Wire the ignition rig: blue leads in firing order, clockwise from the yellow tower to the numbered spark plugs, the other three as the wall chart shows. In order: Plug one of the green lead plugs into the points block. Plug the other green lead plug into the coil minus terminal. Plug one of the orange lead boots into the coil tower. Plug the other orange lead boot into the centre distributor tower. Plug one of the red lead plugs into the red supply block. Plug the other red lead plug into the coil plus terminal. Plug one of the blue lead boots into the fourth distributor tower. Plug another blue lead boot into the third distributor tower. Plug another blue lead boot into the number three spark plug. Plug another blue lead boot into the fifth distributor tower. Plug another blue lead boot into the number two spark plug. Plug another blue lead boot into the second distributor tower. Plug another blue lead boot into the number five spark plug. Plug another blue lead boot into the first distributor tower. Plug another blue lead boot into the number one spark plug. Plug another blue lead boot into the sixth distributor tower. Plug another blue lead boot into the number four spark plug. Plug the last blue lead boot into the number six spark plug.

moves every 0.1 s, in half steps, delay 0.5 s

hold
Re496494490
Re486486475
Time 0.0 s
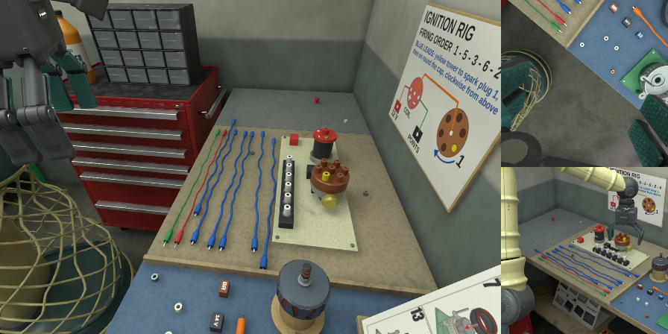C537 R445535318501600500527500404112e363428392

Re486486475
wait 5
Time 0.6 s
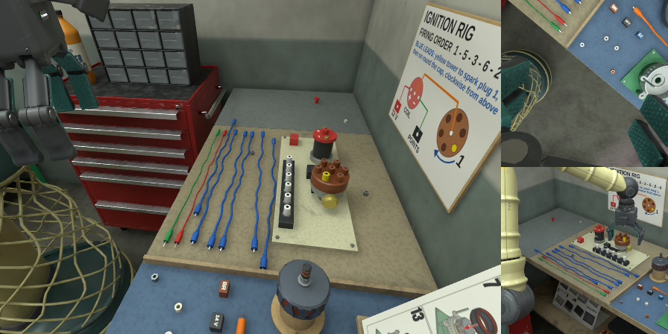C537 R445535318500600500527500404112e362427389

B502500501
B512500506
B527500513
B539501519
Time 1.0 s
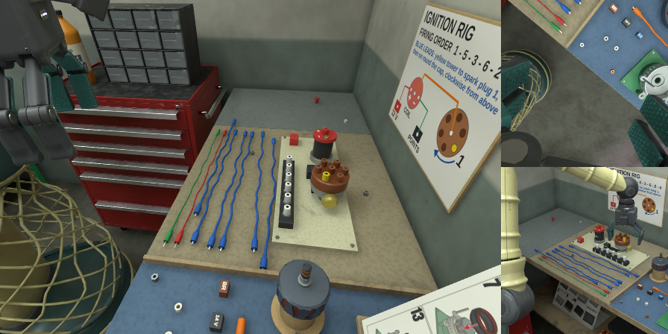C537 R445535318501600500528500404112e361426388

B545501523
R501500504 B545501521
R494496500 B535500516
B520500509
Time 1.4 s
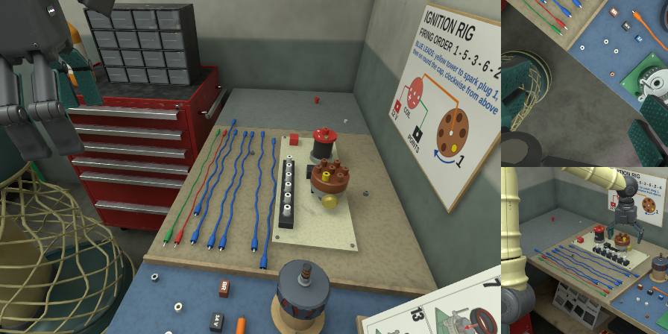C537 R448535320501600500529500404112e363426389

hold
hold
hold
hold
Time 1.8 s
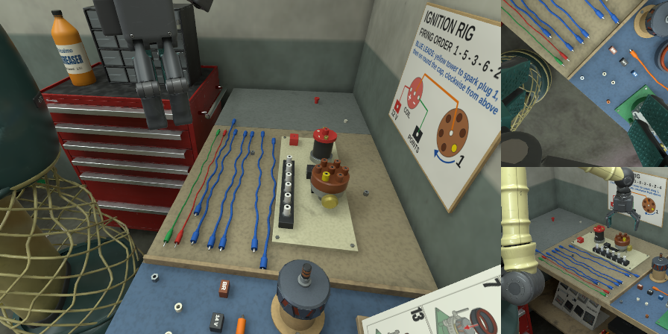C537 R472536338500600500535500406112e381426399

hold
hold
R496502501499498501500
R490520507497492508500
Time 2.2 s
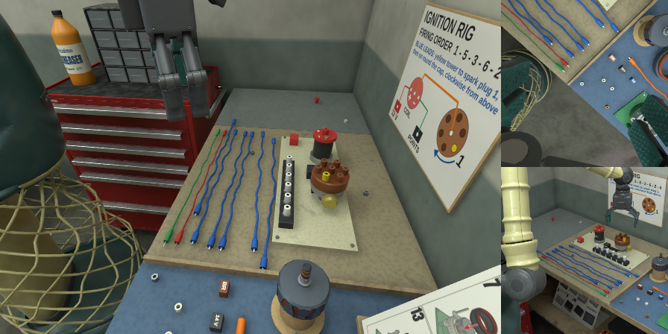C537 R474535340501600500535500407112e385426402

R484538513493484516500
R480544514490478521500
R477540514487476524500
R477538514484474524500
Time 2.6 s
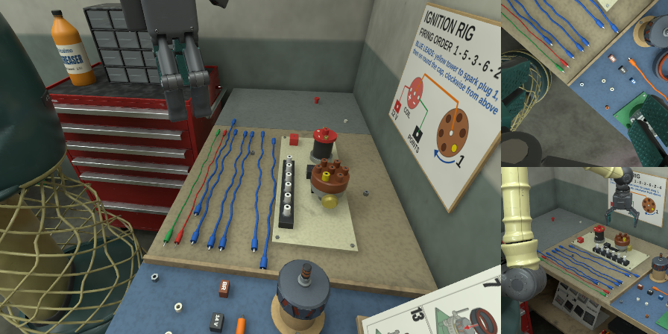C537 R475535340500600500536500407112e385426402

R479540516484474524489e523522528
R477544517484474524500e517510506
R477544514483474523479e514510506
R477548514483474520500e516512510
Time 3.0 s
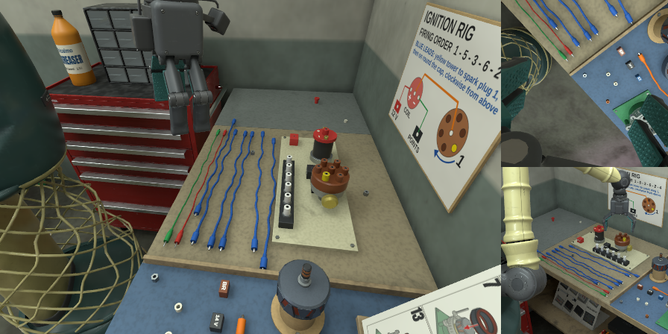C537 R471543342488599494547500412112e389429405

R479552521482472518491e517518520
R476556524480472517500e516518521
R476558524480472517490e518518516
R476560521479472516500e521518513
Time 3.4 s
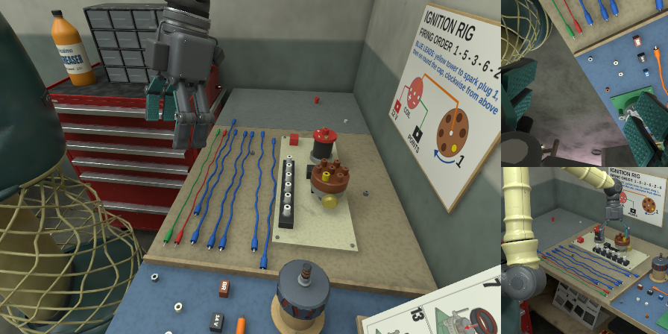C537 R466552346474594478564500423096e394433410

R477556520480476514500e523518511
R486534514486484509500e517504489
R494512506e510488462
Re507478445
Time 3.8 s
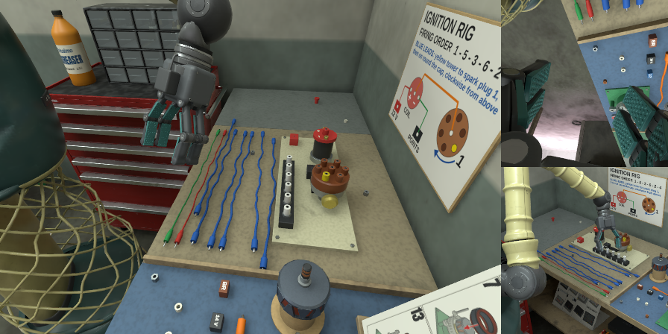C537 R461564350468586459578500438079e397436414

Re507480442
Re507482442
Re507484439
R496512504496494501489e513498473
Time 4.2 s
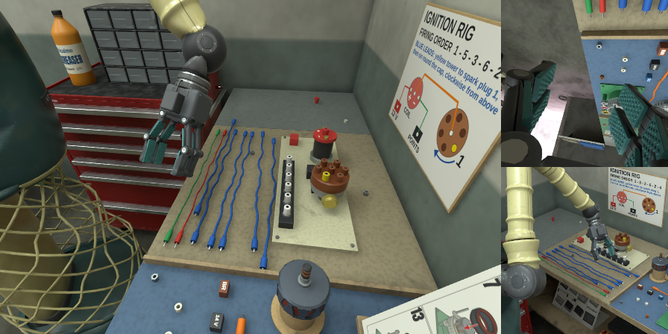C537 R458574353468577444587500450072e402440415

R484538510486484509500e525524525
R479554518477476511478e530546572
R477560523475472511500e528558593
R477558517475472509500e530558578
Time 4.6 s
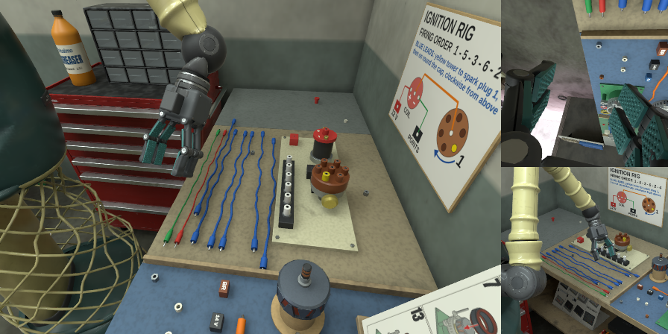C537 R458574353468577444587500450072e403435403

R475558509475474509500e537558557
R479566501476476507500e547564541
R483574497477478506500e559572531
R486568492482482504500e561564513
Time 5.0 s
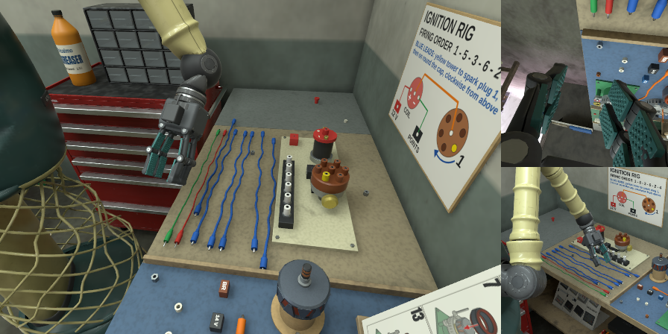C537 R455582356472568432592500462050e408439406

R491550489490490501500e547546499
R496528490497496500500e525526497
R499510496e508510500
Re501502501
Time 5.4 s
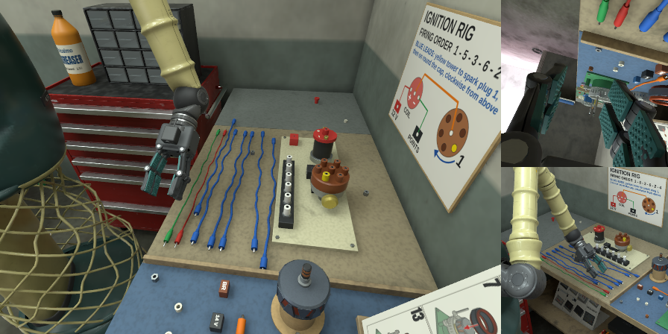C537 R450596357483552416598500480050e416453420

hold
hold
R499500499
R499502499500500500467
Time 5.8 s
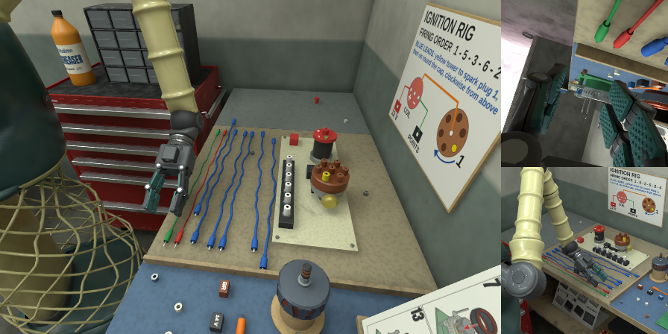C537 R448606355488546412599500487050e426464422

R499520499499500499500
R500540497
R503550497e531544508
R501548499e540538486
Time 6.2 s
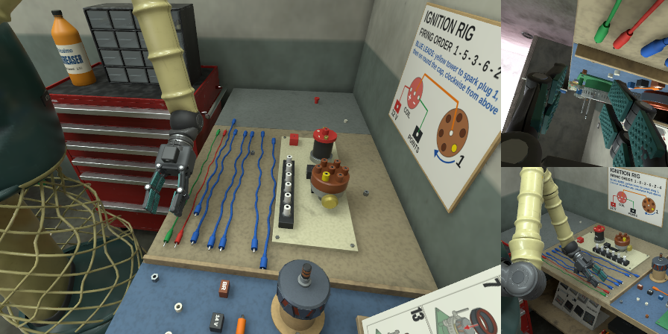C537 R448606355488546412599500487050e426464422

R499540499e541528467
R499532496e530522479
R497518489e514516491
R497506483e507508496
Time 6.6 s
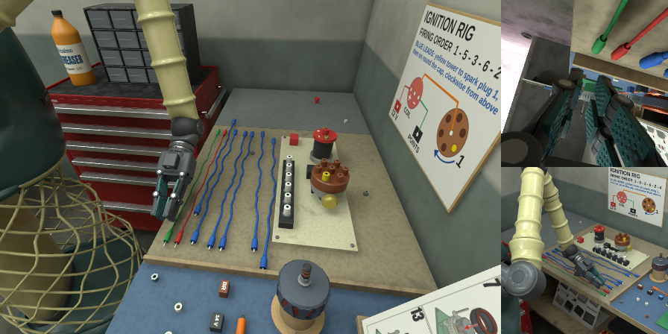C537 R448612355488545412599500487017e429468424

R497506486e506506497
R499510493e506508500
Re504506501
hold
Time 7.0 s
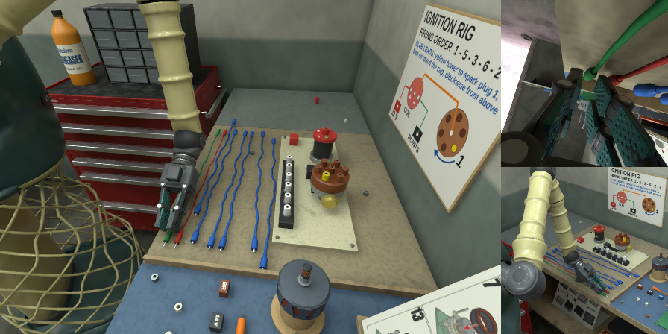C537 R448620354488545412599500486017e437475420

hold
hold
R500502500
R500500500500500500492
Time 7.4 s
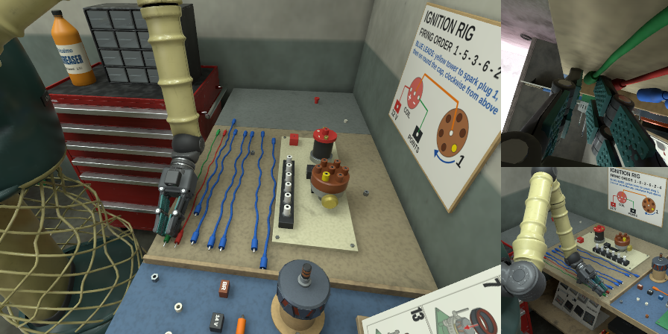C537 R448621351488545412599499487017e438477419

R500498500500500500492
R500498500501500499492
R500498500501500499494
R500500500500500500494
R500500500500500500495
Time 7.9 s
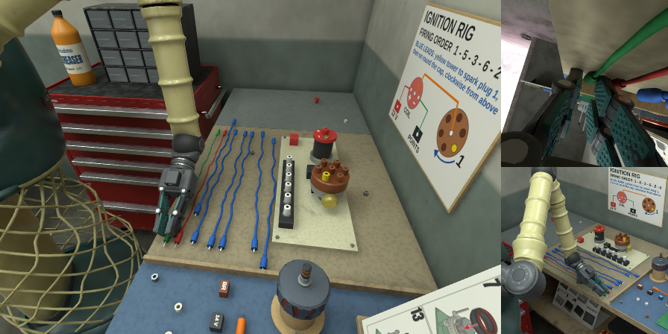C537 R448621351488545412599499487017e438477420

hold
hold
hold
hold
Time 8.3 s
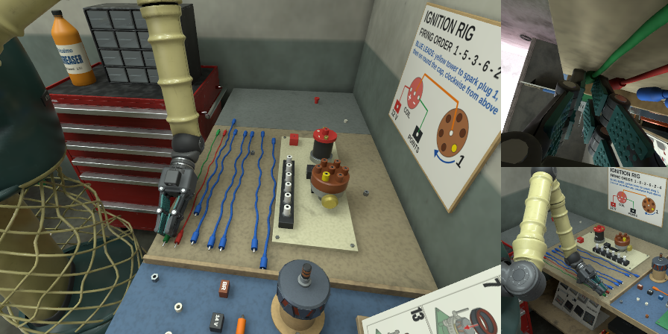C537 R448620351489546412599499487011e438476420

hold
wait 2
R500498503
hold
hold
